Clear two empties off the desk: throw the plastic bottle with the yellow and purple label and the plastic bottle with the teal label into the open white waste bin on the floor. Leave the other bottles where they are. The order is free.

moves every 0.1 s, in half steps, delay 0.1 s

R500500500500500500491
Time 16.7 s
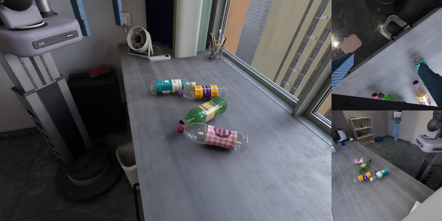C539 R449539396499600500551500586128e381444422

R508500503500498500500
R519500510500494500482
R539500519500486500500
R561500532500480500476
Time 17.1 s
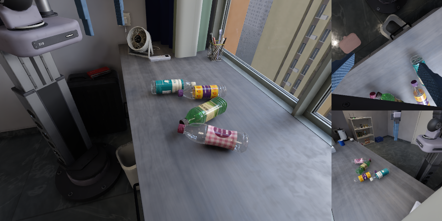C539 R451539397499600500548500588112e383444422

R579500543500474500500
R591500547500470500491
R594500550502468500500
R596500550502468498492
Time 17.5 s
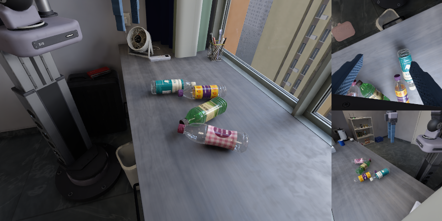C539 R470539406498600500529501596093e396448421

R596500550500466498500
R596500552500466498497
R591500549501470496500
R583500544501472496500
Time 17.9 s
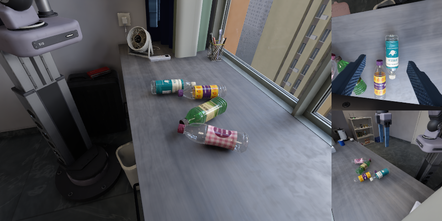C539 R493539419499600500501500600082e418461424

R565500534500478498500
R545500523500486498500
R524500513
R508500503500498498500
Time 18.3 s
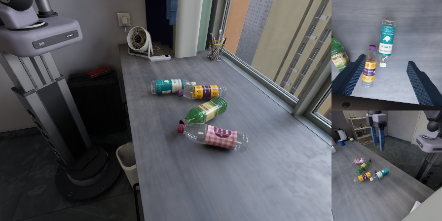C539 R503540424499600500489500599082e427472426

hold
hold
hold
R500502500
R500510500e498508500
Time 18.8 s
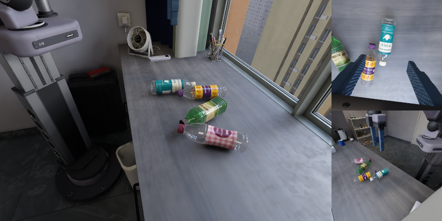C539 R504540424500600500489500599082e427471426

R500522500e498522500
R500534500e498534500
R500542500e498538500
R500548500e498538500
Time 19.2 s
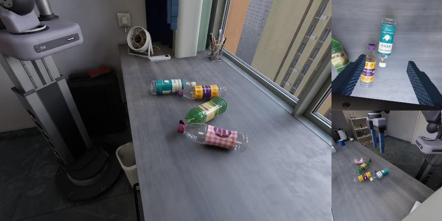C539 R504544424500600500489500599082e427476426

R500544500e498538500
R500538500e498538500
R500538500e498538500
R500540500e498538500
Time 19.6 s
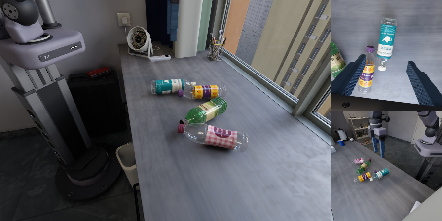C539 R503554424500600500489500599082e427484426

R500538500e500538500
R500536500e500538500
R500538500e500538500
R500538500e498538500
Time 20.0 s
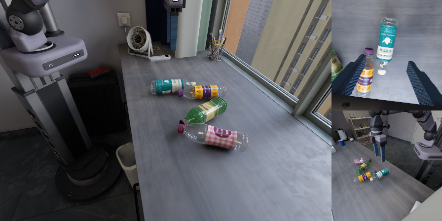C539 R503564424500600500489500599082e427495426

R500536500e498538500
R500536500e498538500
R500538500e500538500
R500538500e500538500
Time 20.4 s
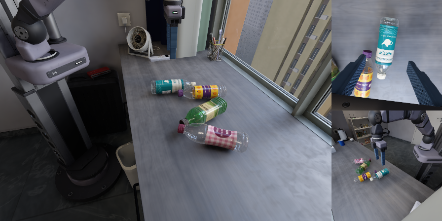C539 R503571424500600500489500599082e427501426

R500538500e500538500
R500536500e500538500
R500536500e498538500
R500538500e498538500
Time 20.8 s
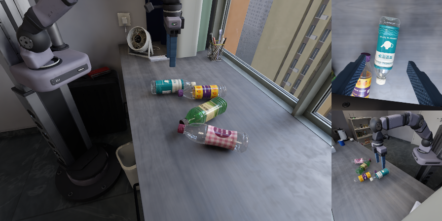C539 R503579424500600500489500599082e427509426

R500534500e500538500
R500524500e500538500
R500512500e500522500
hold
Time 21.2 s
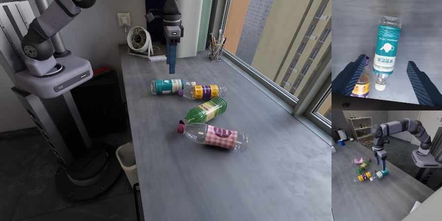C539 R503587424500600500489500599082e427519426

hold
hold
hold
R500502500
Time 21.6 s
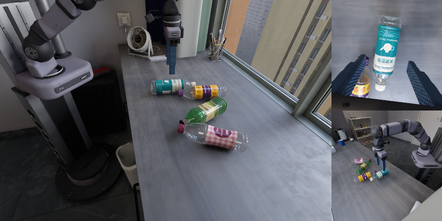C539 R503587424500600500489500599082e427518426

R500510500
R498522498
R496542497
R497560495
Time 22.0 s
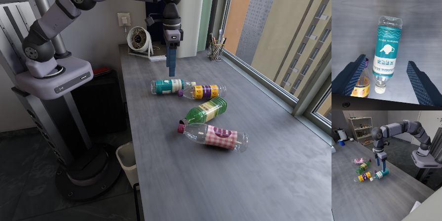C539 R503590424500600500489500599082e427518426

R497576495
R499580496
R498570498
R498554500
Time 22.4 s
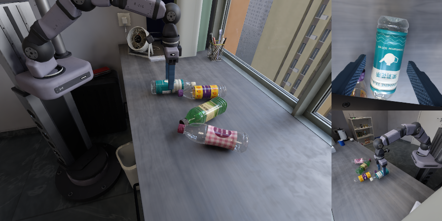C539 R502606423500600500489500599082e428519426

R500536500
R500522500500500498460
R500512500500500498460
R500506500500500500460
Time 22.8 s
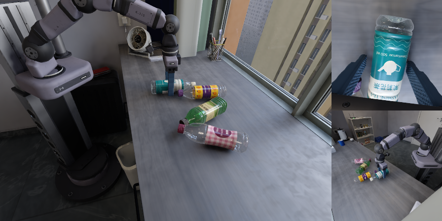C539 R502614423500600500489500599064e429521425

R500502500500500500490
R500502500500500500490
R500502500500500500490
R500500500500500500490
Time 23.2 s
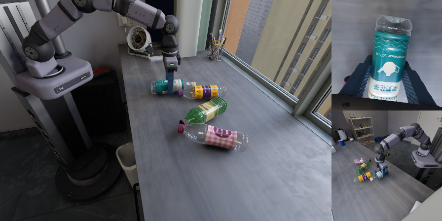C539 R502614423501600500489500599054e429521425

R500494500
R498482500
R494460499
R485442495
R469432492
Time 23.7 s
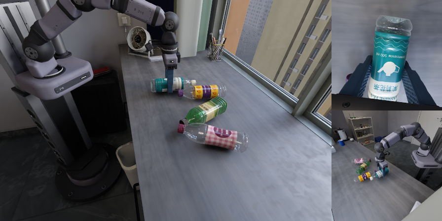C539 R502610423501600500489500599054e427519425

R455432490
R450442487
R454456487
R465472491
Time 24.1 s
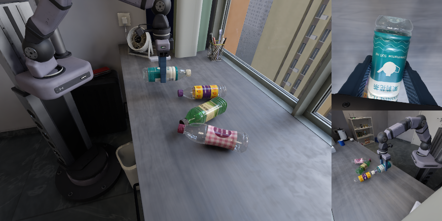C539 R492594420501600500489500599057e415506424

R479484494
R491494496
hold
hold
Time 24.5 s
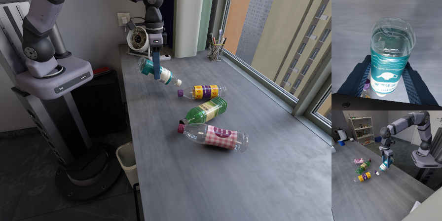C539 R488591419501600500489500599059e413504424

R500500500500500500490
R498500500500500500490
R489502494500500500490
R474502487500500502490
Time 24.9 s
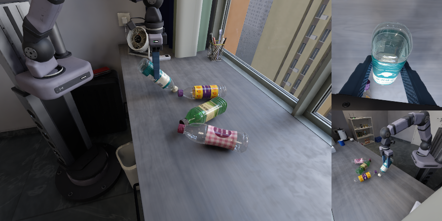C539 R487591419500600500489500599055e412504424

R450502474500502502500
R427504464
R411504455499502504500
R403506452499502506500
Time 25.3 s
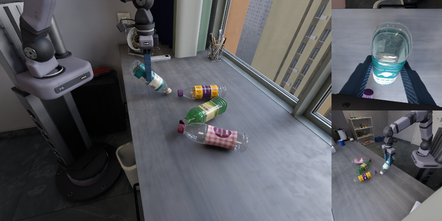C539 R477592414501600500490500599054e404499423

R400510449499502508500
R398514448499502508500
R400520449498504510500
R400526447496504509500
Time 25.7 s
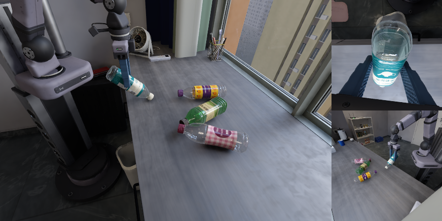C539 R456593404500600500491500600055e388493422

R402534445496504511500
R404540446497504514500
R408548446497502514500
R412556449497502514500
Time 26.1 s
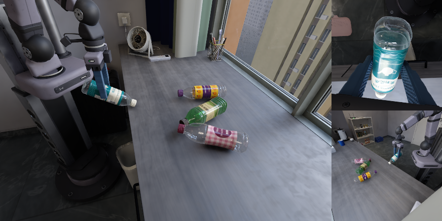C539 R435599392496600500494500600055e378491422

R417568452497504514500
R431576455498502512500
R444586461499500508500
R457594468501500504500
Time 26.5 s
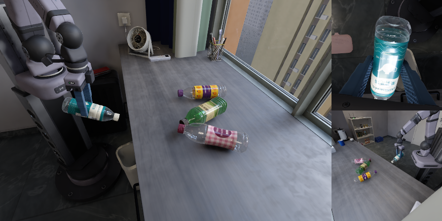C539 R417613383488599500496500600054e380492418

R474604477502500500500
R488608488501498496500
R502610498499498494500
R515610509500498490500
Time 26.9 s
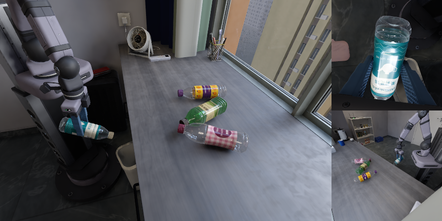C539 R410635378488599502495498600054e392498403

R525608517498498487500
R531604522497498485500
R537602529497498483500
R544598535498498479500
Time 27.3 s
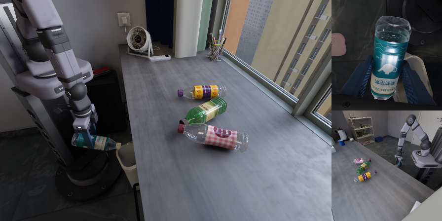C539 R416662382497600501494499600054e411517389

R550594540496498477500
R552590546497498473500
R560584550500496469500
R565576555502494468500
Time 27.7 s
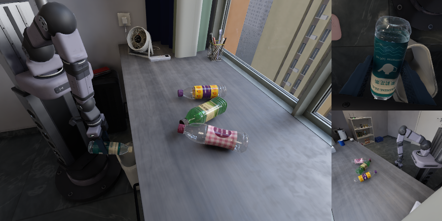C539 R425680390512599499493502600054e423533387

R570568560505494464500
R574560563505492462500
R572552564507492463500
R568544563509492463500
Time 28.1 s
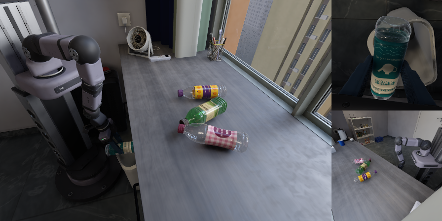C539 R440695402536593502489503599054e433555391

R557536557509494465500
R546528549508494469500
R532518536506496477500
R520510522505498487500
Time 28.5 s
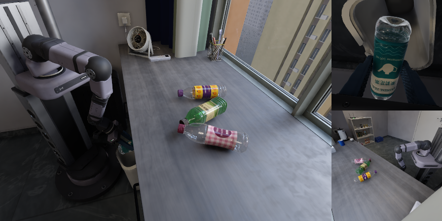C539 R453704416559580509484500599054e437577398

R510506510501498494500
R504502503
hold
hold
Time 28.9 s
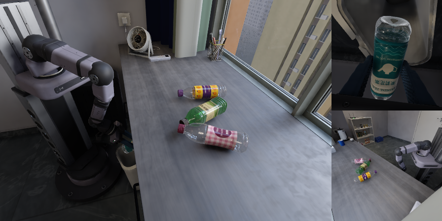C539 R454705418563577511483500599054e437579399

R500500500500500498528
hold
hold
hold
R497496493500500502500
